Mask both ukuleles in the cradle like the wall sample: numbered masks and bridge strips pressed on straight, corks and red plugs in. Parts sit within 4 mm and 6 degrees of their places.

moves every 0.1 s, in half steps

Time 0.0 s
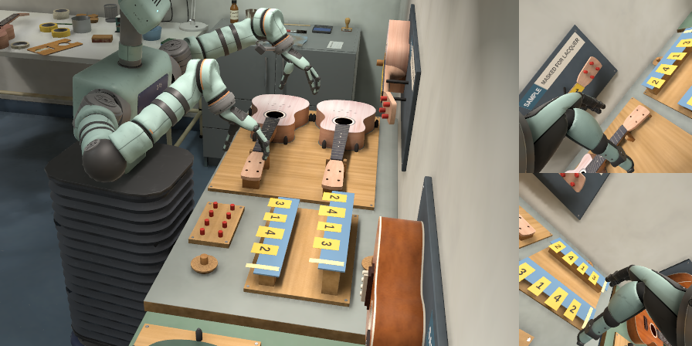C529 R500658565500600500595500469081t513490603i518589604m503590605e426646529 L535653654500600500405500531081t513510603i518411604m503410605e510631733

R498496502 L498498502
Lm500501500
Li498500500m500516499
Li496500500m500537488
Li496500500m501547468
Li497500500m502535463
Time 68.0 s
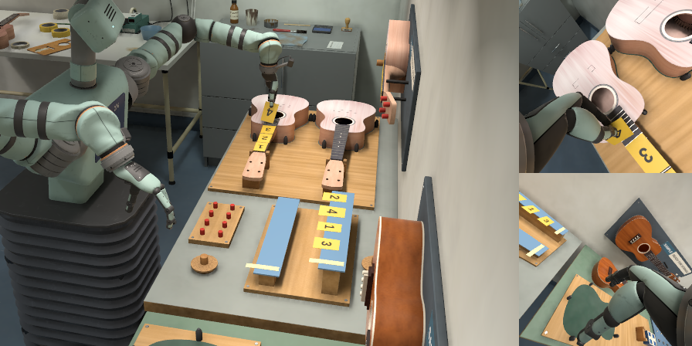C529 R455658495500600500590500456081t513490603i518589604m503590605e359611504 L518697728494582444489443418000t513468605i514458605m505463559e443636741

L495506490507476485500
L496510498509480487500
L498516504515488491500
L501520510521496492500
L501520508528498494500
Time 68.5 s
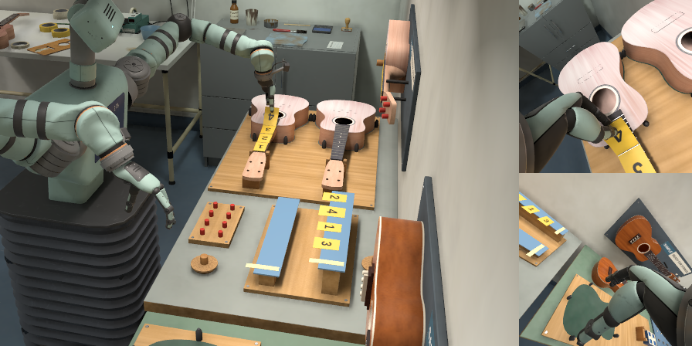C529 R455658495500600500590500456081t513490603i518589604m503590605e359611504 L518701728513587453497453412000t513468605i514458605m505463559e440636742

L498516504532500495500
L498512500534500495500
L498510496536500493500t500497499
L498510494536500493500
L498510494534500495500e527504488
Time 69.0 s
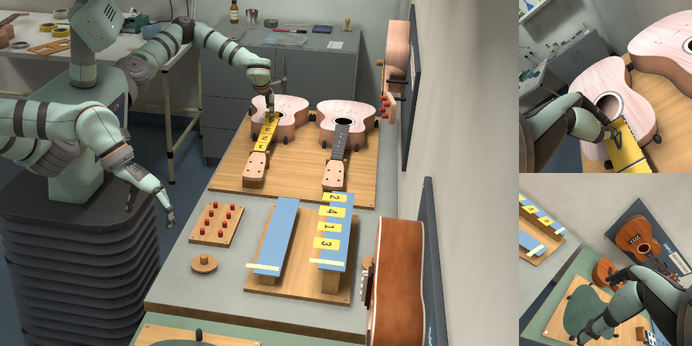C529 R455658495500600500590500456081t513490603i518589604m503590605e359611504 L519707729519597485495486401000t513468605i514458605m505463559e444638741

L498510494534500495500
L497508492534500493500
L498508494530500496500
L498508496522500498500
L498508498514500499500
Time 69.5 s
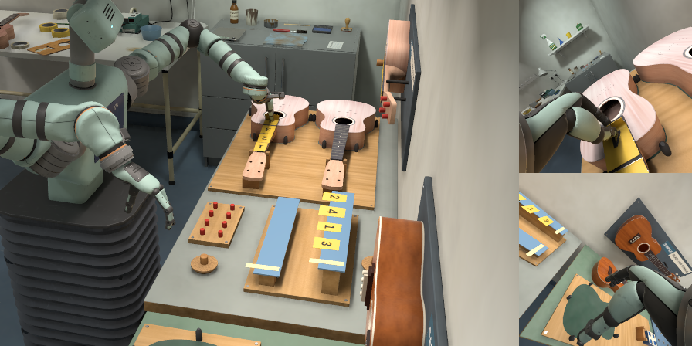C529 R455658495500600500590500456081t513490603i518589604m503590605e359611504 L518708728524596512495514401000t513468605i514459605m505463559e450639737

hold
hold
Lt500501500i500499500
Lt500501500
Lt500499500
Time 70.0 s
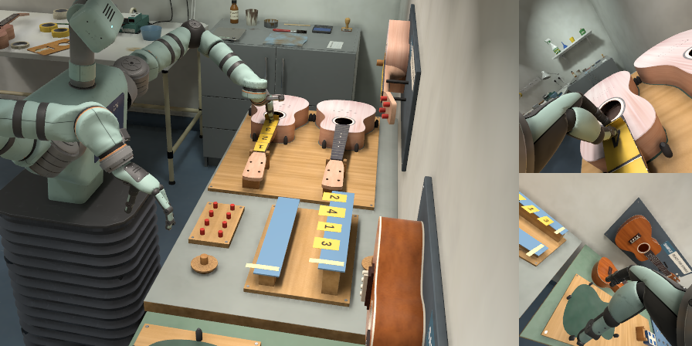C529 R455658495500600500590500456081t513490603i518589604m503590605e359611504 L518708728524596515495517402000t513468604i514458605m505463559e451639737

Lt500499500i500498501
hold
Li499497501
hold
Li499497501
